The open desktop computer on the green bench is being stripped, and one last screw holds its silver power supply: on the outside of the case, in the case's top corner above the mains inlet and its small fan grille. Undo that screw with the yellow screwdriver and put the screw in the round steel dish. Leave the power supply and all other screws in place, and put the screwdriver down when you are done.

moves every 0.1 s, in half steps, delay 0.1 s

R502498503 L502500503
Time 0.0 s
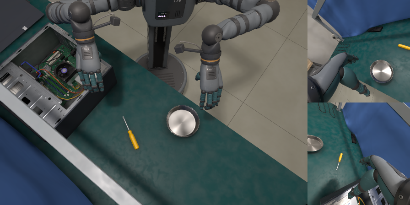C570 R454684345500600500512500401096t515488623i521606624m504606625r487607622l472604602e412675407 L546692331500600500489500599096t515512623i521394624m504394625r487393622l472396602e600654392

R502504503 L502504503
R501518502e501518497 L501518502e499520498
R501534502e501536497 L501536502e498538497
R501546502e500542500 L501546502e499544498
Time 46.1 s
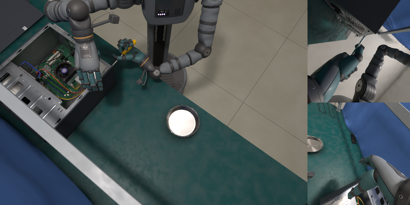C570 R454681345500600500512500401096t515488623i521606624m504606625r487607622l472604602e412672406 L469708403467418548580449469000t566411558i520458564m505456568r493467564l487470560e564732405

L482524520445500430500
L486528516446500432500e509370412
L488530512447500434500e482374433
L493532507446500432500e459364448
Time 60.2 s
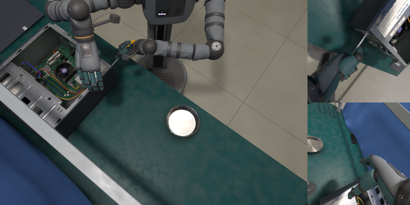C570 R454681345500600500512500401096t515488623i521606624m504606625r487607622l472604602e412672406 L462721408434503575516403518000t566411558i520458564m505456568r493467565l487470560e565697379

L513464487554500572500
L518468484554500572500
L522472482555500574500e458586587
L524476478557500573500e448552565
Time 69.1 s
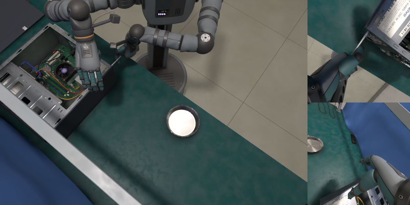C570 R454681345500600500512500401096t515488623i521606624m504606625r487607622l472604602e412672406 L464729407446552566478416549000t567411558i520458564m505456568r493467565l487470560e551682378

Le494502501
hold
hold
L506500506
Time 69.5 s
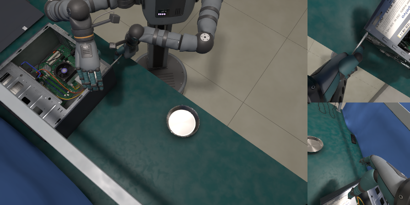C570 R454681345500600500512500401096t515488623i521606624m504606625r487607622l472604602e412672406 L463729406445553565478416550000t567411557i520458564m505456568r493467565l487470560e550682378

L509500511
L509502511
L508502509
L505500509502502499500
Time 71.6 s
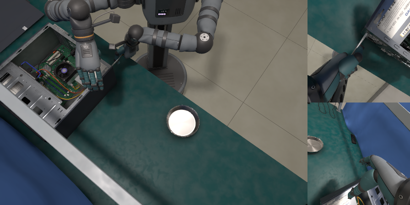C570 R454681345500600500512500401096t515488623i521606624m504606625r487607622l472604602e412672406 L464729407447552567476415547000t566411558i520458564m505456568r493467565l487470560e550682379

L496484500523502530500
L493468504547502560500
L497462502555504570500t493497499m501505495e579608517
L501460497556504571500i500501499m502505496e561610535
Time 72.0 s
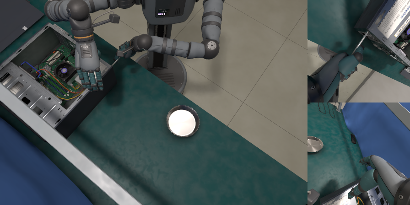C570 R454681345500600500512500401096t515488623i521606624m504606625r487607622l472604602e412672406 L462724408436519575502404526000t566411557i520458564m505456568r493467565l487470560e559692379

L504462495556502571500t493497500m503505496
L507464493554502572500t495497498i501501498m503503493
L513466490554502572500t496497497m501500493
L518468487554504572500t496496495m499498494e465588585
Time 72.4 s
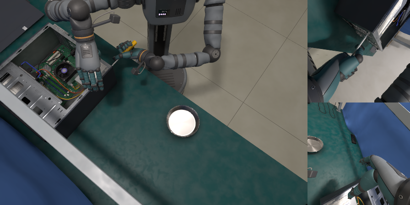C570 R454681345500600500512500401096t515488623i521606624m504606625r487607622l472604602e412672407 L464713406443454568552416488000t565411559i521459563m508463563r493467565l486470560e569718390

L523472484555504574500e453558564
L524478483550502570500t495497497i499499502m497495505e450532545
L521488492532500544500t494496497m496495504e469514522
L513496506507500512500t494496496i499499501m496494503e502496496
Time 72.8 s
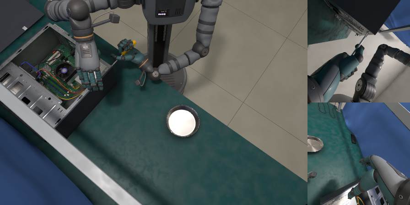C570 R454681345500600500512500401096t515488623i521606624m504606625r487607622l472604602e412672407 L470707402477412542584461463000t566411558i521459563m506462563r493467565l486470560e561732405

L500504519477502474500t494495495m498493503e537468456
L486514523455504446500t494495494e553436423
L480522522446502432500m501494501e545406409
L481526519445500430500t495497497m502503495e527378406
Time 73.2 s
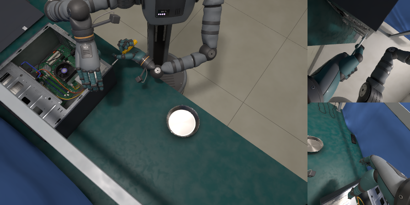C570 R454681345500600500512500401096t515488623i521606624m504606625r487607622l472604602e412672406 L468710406458431559570434473000t566411558i520458563m503456568r493467565l486470560e568726397

L486528516446500432500m503505495e502360416
L490532511446500432500t494496497i501500500m504506496e480360437
L495532508446500432500t494496496m504505495e456368459
L499534506445500430500t494495495m503502494e437382478
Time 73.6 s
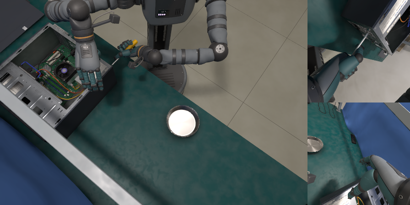C570 R454681345500600500512500401096t515488623i521606624m504606625r487607622l472604602e412672406 L464719409436489576526404508000t566411559i521458563m507461565r493467564l487470560e569697380

L504536500444500431500t494495494m499500493e421406494
L509534495446498435500e411440508
L506520494467496457500t495497498i499500500m496495504e436476511
L501504497488498484500i498500500m496494503e474504504
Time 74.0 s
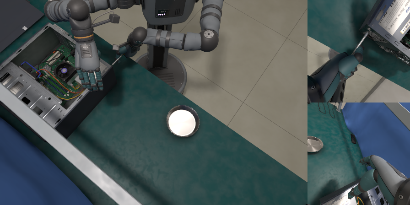C570 R454681345500600500512500401096t515488623i521606624m504606625r487607622l472604602e412672406 L465729408446549568480413546000t567411558i521458563m508463560r493467564l487470560e554677378

L501500497t494497498m496493503
L498498497m497493503e498518501
L496500498t495496495
L495500496t496495494i501499500m500494501
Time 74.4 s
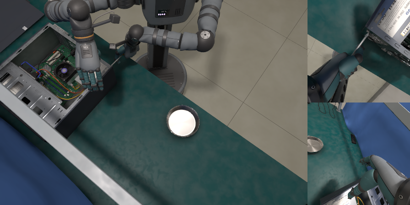C570 R454681345500600500512500401096t515488623i521606624m504606625r487607622l472604602e412672406 L464729407447552567476415547000t565411559i519458564m504460566r493467565l486470561e550678378

hold
Lt496496497i502500500m503504495
Lt494496496m503506496
Lm504506497
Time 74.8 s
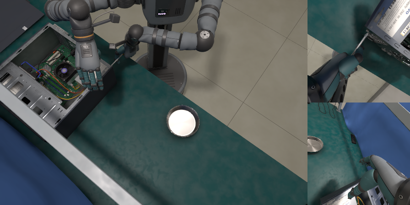C570 R454681345500600500512500401096t515488623i521606624m504606625r487607622l472604602e412672406 L464730407447552567476415547000t567410558i521458564m505457568r493467564l486470560e550679378

Lt493495495m504505495
L502498499t493495494m502502493
L507498503i499500500m499500493
L510498505
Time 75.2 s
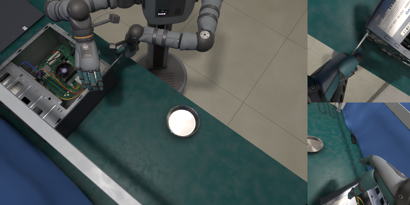C570 R454681345500600500512500401096t515488623i521606624m504606625r487607622l472604602e412672406 L464730407447552566476415548000t566410558i522458564m509463562r493467564l486470560e550679378

Lt494497498m497496504
Lm496494504
Lt495497497m496493503
Lt495496496m497493503
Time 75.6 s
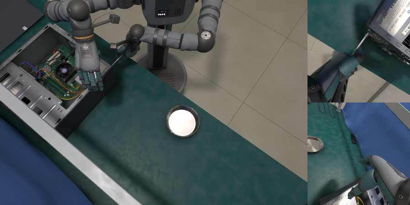C570 R454681345500600500512500401096t515488623i521606624m504606625r487607622l472604602e412672406 L465730408447552567476415547000t566411559i521458564m505461564r493467565l486470560e551679378

Lt495496495
Lt495495494m500494501
L501498502
L499498503502500499500t495497497m503505495
